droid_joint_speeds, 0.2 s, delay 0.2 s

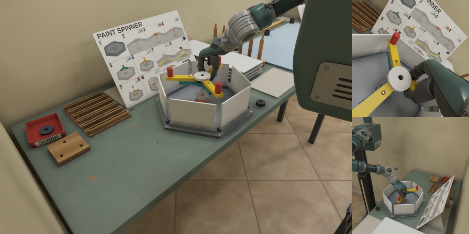R joints 46 83 -80 121 23 -48 81, 442 -330 110, 4 0 -100, 98 -21 4, 22, tips 14 31 125, 22 66 127, 4 69 128, -10 43 56, -24 48 104. Torso joints 859. Base. Camera 70 386 529, 47 -64 -60, -82 -56 -5

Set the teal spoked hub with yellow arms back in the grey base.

[-0.04, -0.02, -0.01, -0.02, -0.06, 0.02, 0.05, 0.93, 0.000, 0.000, 0.000, 0.000, 0.000, 0.000, 0.000, 0.000, 0.000, 0.000, 0.000, 0.000, 0.000, 0.000, 0.000, 0.000, 0.000, 0.000, 0.00]
